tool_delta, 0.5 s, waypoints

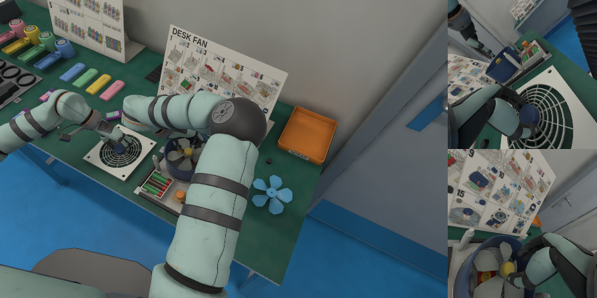R -81 626 419, 0 100 0, 98 0 20, 33, tips 12 16 104, 18 62 105, 3 62 105. L -313 713 460, 1 100 0, -99 1 12, 32, tips 13 -16 104, 18 -61 105, 4 -60 105. Base. Camera 738, 4 84 55, 100 -4 0

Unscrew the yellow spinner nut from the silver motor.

R500498501500500501501i500501500m500500500 L500499508500500500505t500503500i500497500m500497500
